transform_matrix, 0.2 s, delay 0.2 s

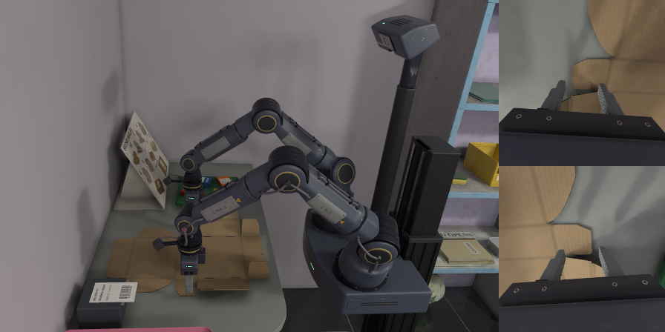R 563 -229 45, 0 7 -100, 0 -100 -7, 56. L 564 112 45, -1 -7 -100, 0 -100 7, 55. Base. Camera 552 1126 908, -12 -90 -43, -99 10 7
right matrix: 1.000 -0.002 -0.004 0.563 -0.001 -0.997 0.071 -0.229 -0.004 -0.071 -0.997 0.045; gripper: 0.056
left matrix: 1.000 -0.002 -0.006 0.564 -0.003 -0.998 -0.067 0.112 -0.006 0.067 -0.998 0.045; gripper: 0.055
base: 0.000 0.000 0.000

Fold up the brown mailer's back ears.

right matrix: 1.000 -0.002 0.000 0.562 -0.002 -0.997 0.073 -0.225 0.000 -0.073 -0.997 0.035
left matrix: 1.000 -0.003 -0.001 0.562 -0.003 -0.998 -0.069 0.107 -0.001 0.069 -0.998 0.035
